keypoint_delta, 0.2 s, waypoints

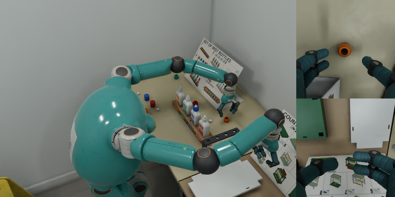R 398 1045 838, 1 100 -1, -37 1 93, 22, tips 0 -20 129, 12 19 131, -12 19 130. L 357 1230 1340, 0 100 0, -90 -1 -43, 58, tips 0 38 145, 12 -37 147, -12 -37 146. Base. Camera 2078, -5 63 77, 100 8 0

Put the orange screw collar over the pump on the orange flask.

R500500500502500496498500504t500499500i500500500m500500500 L500518500508500504492500496t500495500i500505500m500505500 B500500500
